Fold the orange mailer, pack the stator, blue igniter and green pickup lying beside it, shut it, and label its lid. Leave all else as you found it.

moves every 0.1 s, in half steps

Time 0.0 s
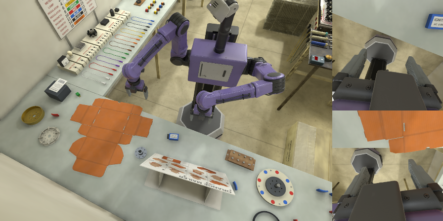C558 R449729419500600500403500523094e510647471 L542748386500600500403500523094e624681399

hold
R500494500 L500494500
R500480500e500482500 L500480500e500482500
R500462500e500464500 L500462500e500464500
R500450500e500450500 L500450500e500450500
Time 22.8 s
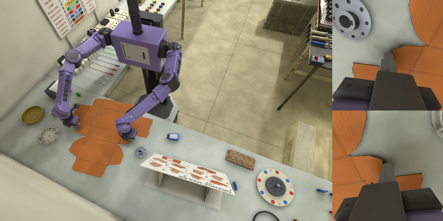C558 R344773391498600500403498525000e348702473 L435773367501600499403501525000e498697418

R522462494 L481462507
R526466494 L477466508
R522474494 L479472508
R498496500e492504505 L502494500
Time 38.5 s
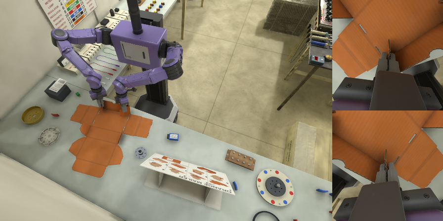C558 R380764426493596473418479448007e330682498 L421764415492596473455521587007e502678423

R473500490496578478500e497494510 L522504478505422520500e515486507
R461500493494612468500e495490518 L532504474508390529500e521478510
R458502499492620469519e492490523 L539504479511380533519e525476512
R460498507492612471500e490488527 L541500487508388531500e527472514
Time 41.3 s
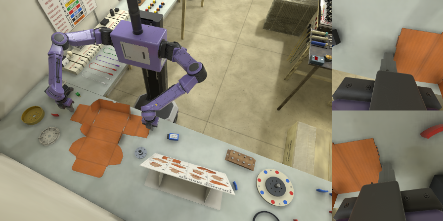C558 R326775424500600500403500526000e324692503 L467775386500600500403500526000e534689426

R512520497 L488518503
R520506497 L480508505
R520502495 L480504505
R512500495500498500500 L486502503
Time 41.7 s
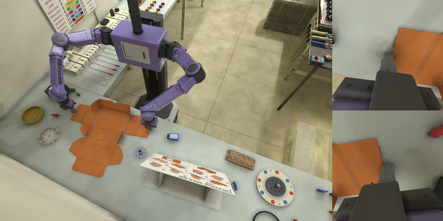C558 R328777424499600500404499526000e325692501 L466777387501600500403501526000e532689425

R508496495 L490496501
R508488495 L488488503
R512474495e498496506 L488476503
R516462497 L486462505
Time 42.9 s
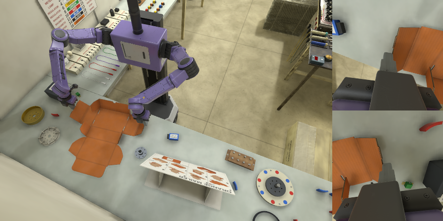C558 R334762422487599504404486526000e329683499 L460762388513599497404513525000e523679425

R441576514489500465500 L559574484509500535500e604572516
R469584508492500471500 L533584491506500530500
R502562500 L498564502
R518530495497500492500 L480530505503500508500
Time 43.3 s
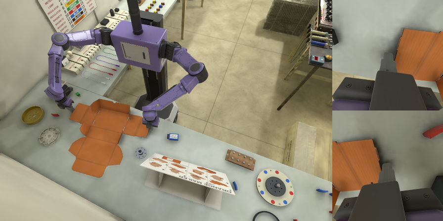C558 R327775424505600499403505526000e324693503 L467775386495600501403495525000e536690427

R519496493495500486500 L476496506503500514500
R518478497492500475500 L482476505506500526500
R524464496489500463500 L481464507509500537500
R530454494489500461500 L473454508511500541500
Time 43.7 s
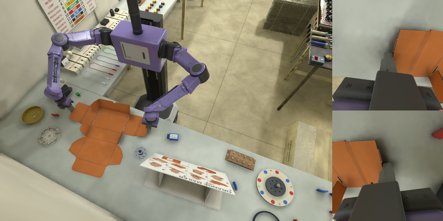C558 R330773423517598495405518525000e323694506 L463773387483598504405482525000e539692428

R537440491491500467500 L465440511509500533500
R543426489494498478500e497488512 L455424511506500522500e511494509
R555414486e504476502 L445414514
R567412483500500496500e510470493 L433412517
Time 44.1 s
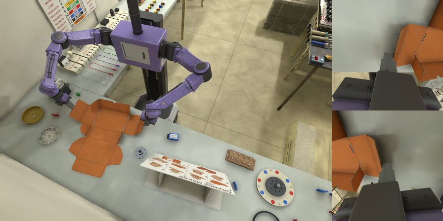C558 R337761421532594491409533524000e322693508 L456761389468594508409467524000e542691430

R577420482 L423420520500500502500
R581432480 L419430522
R585446480 L415444522
R591458477 L410456525
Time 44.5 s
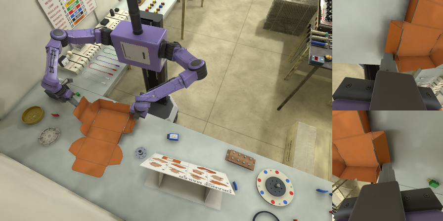C558 R351748417532594491409534524000e325686505 L442748393467594508409466524000e533684428

R596472475 L404472525e428478479
R600484474e527484460 L400484526e424486480
R598498475 L402500525e422494480
R589508477 L411508523
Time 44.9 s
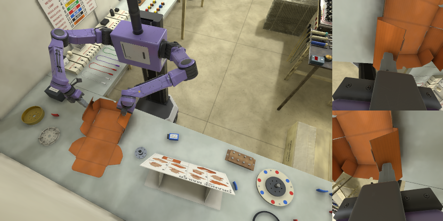C558 R368744413532594491409534524000e330683498 L425744397467594509409466524000e520680424

R559510486 L441510516
L471506508
hold
R502502500 L500502500
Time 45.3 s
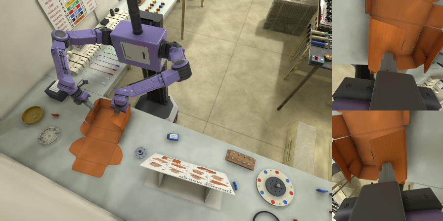C558 R375745411533594491409534524000e332682495 L417745399467594508409466524000e513680423

hold
hold
R449492512 L551492486
R400486526 L600486472e586506518
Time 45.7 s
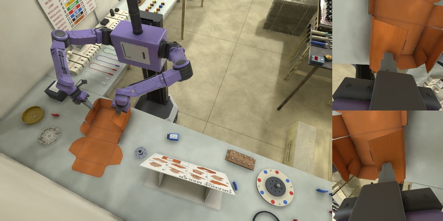C558 R371744412533594491409534524000e332682496 L422744398467594509409466524000e515680423

R360492535500500506500 L638492464500500494500e604512524
R364500536503500512500 L640500465497500488500e592512527
R392484528506500522500 L608486472494500478500
R435462517508494525540 L566462477492500473540
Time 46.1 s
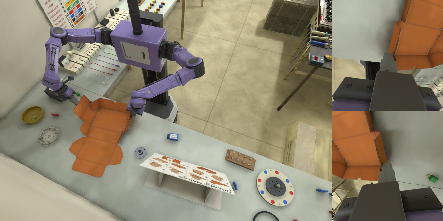C558 R349742417525596493407526525003e326683504 L444742392474596506407473525000e531681428

R494464500502470524540e517478483 L514464473492500475540
R541488491497442518540e521494464 L477482458491500481540
R571508483495420514540e524506452 L456504445491500487513
R579516478495414512536e528508448 L447510440489500489500
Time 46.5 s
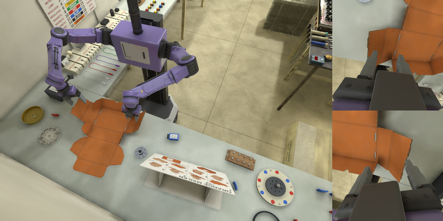C558 R356740416515599499402515490093e330681500 L440739385485599501404486526046e522676427

R583516478495414510500e530508448 L447510440489498491500
R585516482493414511500e530510450 L447508442489500491500
R585516484493414511500e532512449 L447506442487500491500
R587522483493414511500e534516449 L447508442487500491500
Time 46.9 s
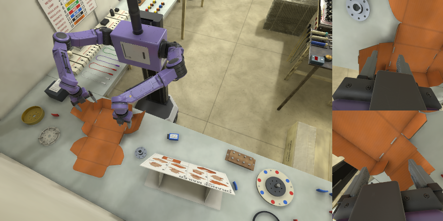C558 R371743412508600502420507440094e335682490 L431741374491600495404493526046e507677424

R587532481495414508500e536522449 L447514442487498493500
R583546482495416508500e536526451 L450522446489498493500
R565572487495428508500e527544456 L455538455492500495500
R545598491494444506500 L462552469494500494500
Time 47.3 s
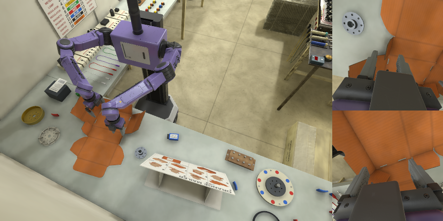C558 R385753409502600501458502409094e341687482 L422746365496599490403499526046e491682423

R526620496496460504500 L471566484
R512620497498472502500 L480570496
R506586500498484502500e501546490 L490550501
L498524500
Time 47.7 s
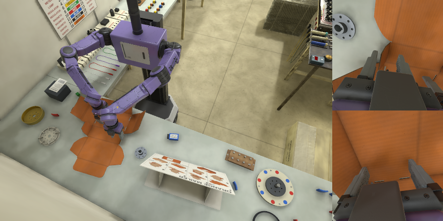C558 R387771409500600500474500403094e343697477 L418756364497599489403500526046e485688422

R502508500498498500500
hold
hold
R508514499500504500500 L506524498500502500500
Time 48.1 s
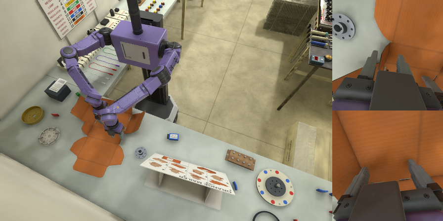C558 R387772409500600500475500403094e343699477 L419756364497599488403500526046e485689422

R518526501 L510548495502504500500
R518534501500504500500 L504556500e499532492
R512530499 L492542503502502500489
R502520500 L482520505
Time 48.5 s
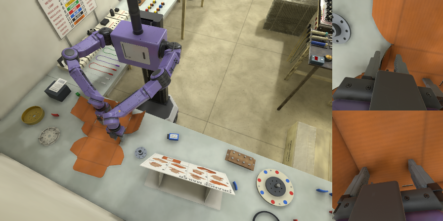C558 R390776408500600500473500404094e344700476 L419765364497599490404500528036e485693421

R500516502 L482506505
hold
L496500498
hold
L500500498500500500481
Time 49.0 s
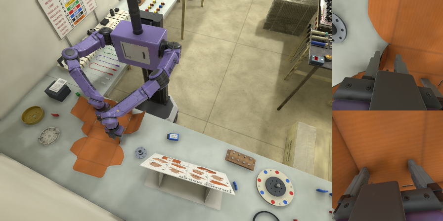C558 R390776408500600500473500404094e344700476 L417765365497599489404500528036e483694422

hold
L500500498
hold
L498500498500500500483
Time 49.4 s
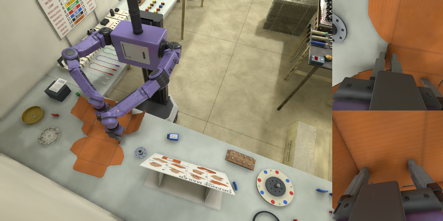C558 R390776408500600500473500404094e344700476 L417765365497599489404500528017e483694422

hold
hold
hold
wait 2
L500496502492500505507
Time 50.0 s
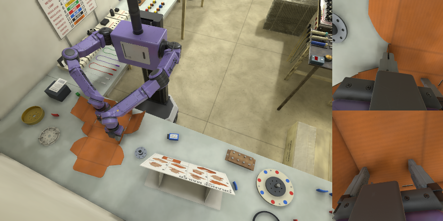C558 R390776408500600500473500404094e344700476 L417765365497599489404501528002e483694422

L503488508482500505500
L506480522479500508500
L509474537480500505500
L514472557486500505500e557442510
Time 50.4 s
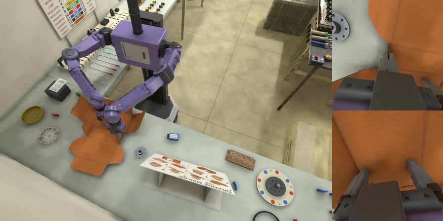C558 R390776409500600500473500404094e344700476 L418762368494597476404501527003e491685422

R498516500500502500500 L518474573488502505507e553444512
R498516500 L518486583492502505500e551450514
L519502587494504502500e539456517
L518520583496504500500e529468514
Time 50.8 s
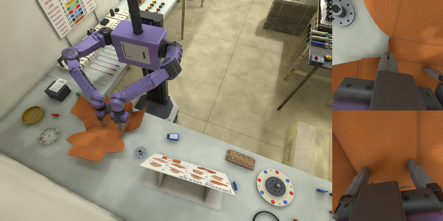C558 R390776409500600500473500404094e344700476 L422759380491594467403499526004e500675425

L518532575500504498507
L512534551
L506526526504502498500
hold
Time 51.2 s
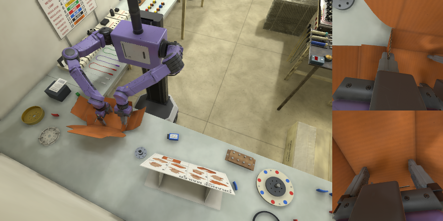C558 R390776409500600500473500404094e344700476 L424761390489593465404499527003e502672426

hold
hold
R494470500
R490426503502502500500e491464513
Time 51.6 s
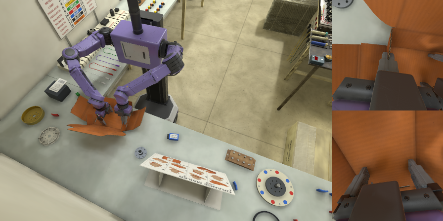C558 R390776409500600500473500404094e344700476 L424761391489593465404499527003e502672427

R486382503504502498500e489446519
R481376507e490444521
R453398514e474454534
R421428520e459468547
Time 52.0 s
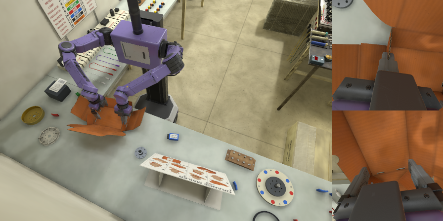C558 R386755411501600501472502404094e342690480 L424761391489593466404499527003e502672427

R394464528502500500500e446490558
R386486531e446502558
R417500522
hold
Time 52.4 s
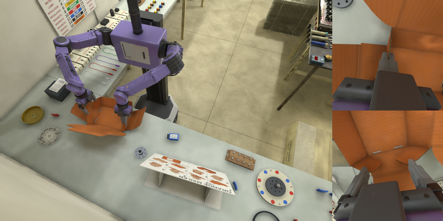C558 R368750416501600502472502404094e332690491 L424761391490593466404499527003e502672427

hold
hold
hold
hold
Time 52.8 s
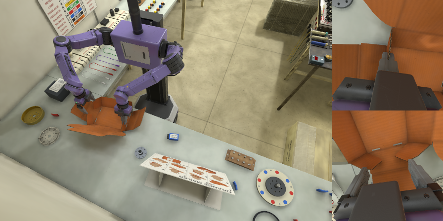C558 R367750416501600502472502404094e332690491 L424761391489593466404499527003e502672427

R498502496
R498502494
hold
hold
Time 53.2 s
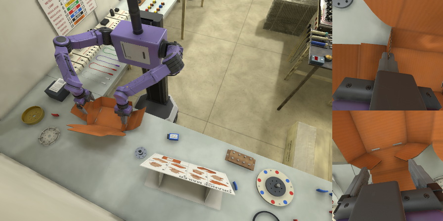C558 R367750416501600502472502404094e332690491 L424761391490593466404499527003e502672427

hold
L502510506486500503500
L503508514470500506500e491474517
L503512520460500507500e480466522
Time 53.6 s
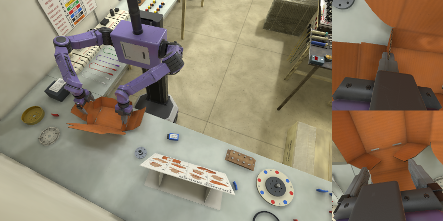C558 R367751416501600502472503404094e332690491 L424762391487590458404499527003e502669428

L503512520462500507500e473474518
L503510514474502504500
L503508508488502501500
hold
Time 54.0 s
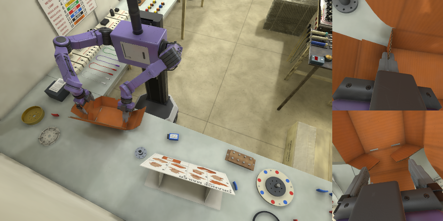C558 R367750416501600502472502404094e332690491 L425763394484581443404500527003e499666430

hold
hold
R497516516500494500500 L500504500500500498490
R496532530500488500500
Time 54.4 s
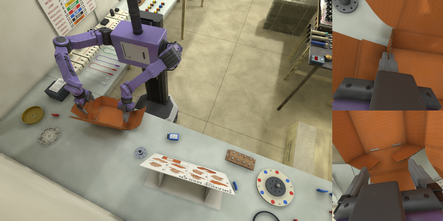C558 R367752417501600502474502404094e332690491 L425763394484580443404500527002e499666431

R496542528
R499538516
R500524504
R502518502502500500500 L502504498502500498540
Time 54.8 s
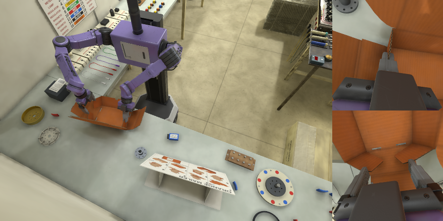C558 R366756420501600502477502403094e330692494 L425763394484580442404500527002e498666430

L510504495502500498540
L516498495502500498531
L522472500
R504516502500500500494 L525444506502500500500
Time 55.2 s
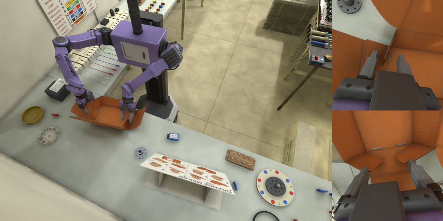C558 R366756419501600502478503403094e330692493 L428761394484581443404500527047e501665431

R512516501502500500500 L523434508514500501500
R524514498504500500493 L517438509528500502500e567488513
R532514494 L515446507540502503500e568506503
R533512491 L516448505544502503460e566516497
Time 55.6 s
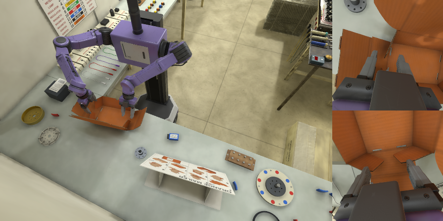C558 R370755419501600503478503403086e331691492 L431749397483589458404495527047e512661434

R524514494 L532456504544502503460e570524497
L550464502544502503461e578532498
L580476498544502503500e590540503
L602484496542502503500e599548509
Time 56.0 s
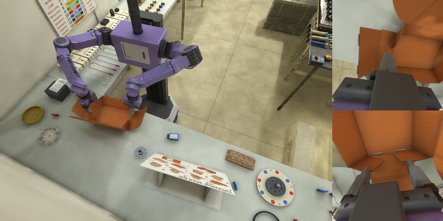C558 R372755418501600503478503403086e332691490 L442743397481597483404486526000e526666434

L614498493542502505500
L610516494539502507500
L580554494531500514500
L546584495519500519500
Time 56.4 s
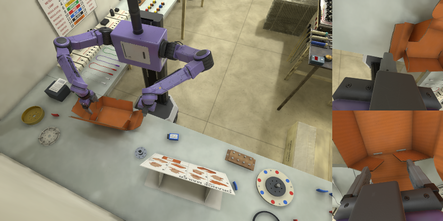C558 R372755418501600503478503403086e332691490 L459747396474596504406474523000e542676436

L518572497
L506538498
L500510498500500502500
hold
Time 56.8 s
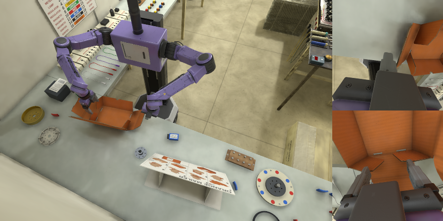C558 R372755418501600503478503403086e332691490 L461755396469595506408469522000e546682436

hold
L484498497502502498500e487500491
L466494499502504500518
L440474504503504508500
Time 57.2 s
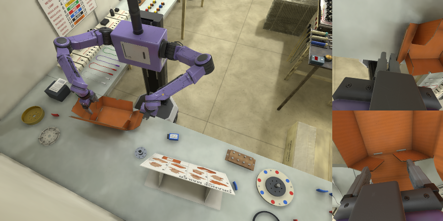C558 R372755418501600503478504403086e332691490 L457754396470595508408469523018e544682435

L425458512503502516540
R502520498500502500500 L427462516506500522540
R504524494500504500483 L441482512506500522540
R503528492500504500500 L460504507506500522534
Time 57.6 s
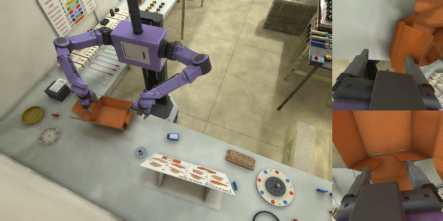C558 R372756418501600503477503403070e333691490 L445748399458590511412457522092e540680432

R503532492500502500466 L472514504505500520500
R502532494496502502500 L478514504503500514500
R500528494494502502485e494516502 L476508504
R496532496492500503500e490518507 L476504504
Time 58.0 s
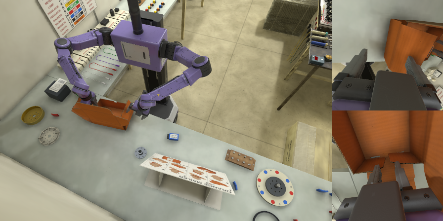C558 R373758416500600499476499403034e333692489 L441750400451587512416450522092e540683432

R496528496490500503488e489518509 L476502504
R496528498492500503500 L482502501
L488502499e494504494
hold
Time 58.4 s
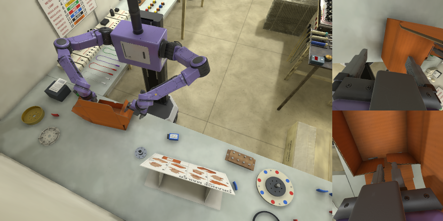C558 R372759416499600493476493403020e331694491 L439750400452587512416450522092e538683430

hold
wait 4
L496504494
L495504492
hold
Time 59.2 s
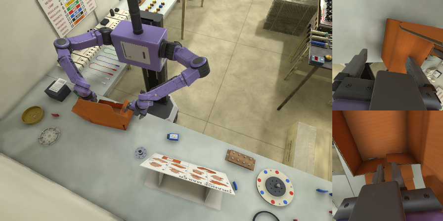C558 R372759416499600493476493403020e331694491 L439750400451587512416450522092e538683430

hold
hold
L476508504
L454514507502500500496
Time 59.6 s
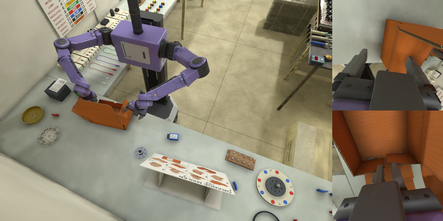C558 R372759416499600493476493403020e331694491 L437751400451587512416450522092e537683430

L441524512
L441530510500500498486
L445528510498500494500
L449526510497500488491
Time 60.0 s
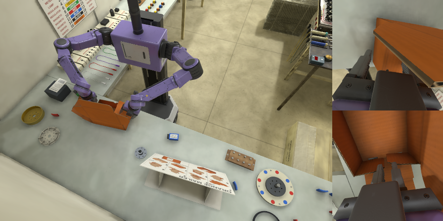C558 R373759416499600493476493403020e331694491 L427755403453587512415451522064e528682426

L455522509495500480500e427478487
L464524507494500472497e421474492
L478532502489498467500e418470498
L490542499483496465495e418466504
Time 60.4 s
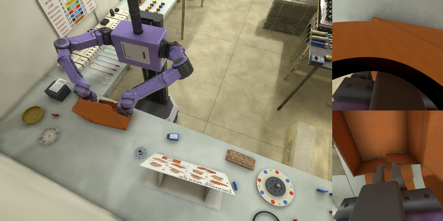C558 R373759416499600493476493403020e331694491 L422759404468595507408468523057e514677425

L500554496477496466500
L504562494471496466500
L519560489466496470500
L533548485462496475500
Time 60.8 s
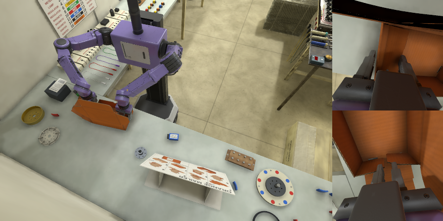C558 R373760416499600493476493403020e331694491 L423769403488599489404491525056e499671427

L531528486459498485500e451454536
L519510487458498495477
L505496490460500503500
L504492494464500505473
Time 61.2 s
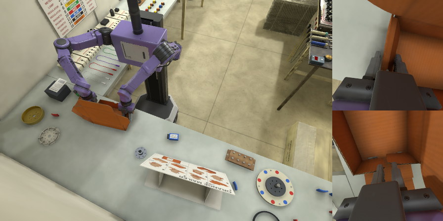C558 R373759416499600493476493403020e331694491 L426771402490593464403499525027e490662435

L504490496474500504500
L502496498484500501500
hold
L496498498496500498500
